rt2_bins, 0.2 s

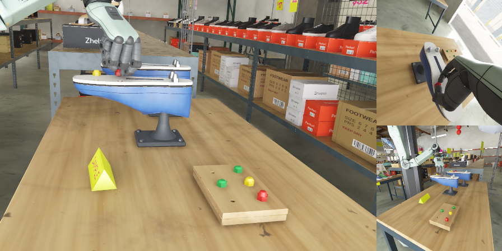R 145 414 161, -13 -4 -99, 94 31 -14, 2, tips 23 41 128, 25 71 131, 8 54 76, -14 51 67. Base. Camera 932 64 297, -77 56 -29, 57 82 6

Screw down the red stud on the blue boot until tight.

0 128 128 130 127 129 134 254 128 123 131 127 134 132 128 128 128 128 129 128 128 128 128
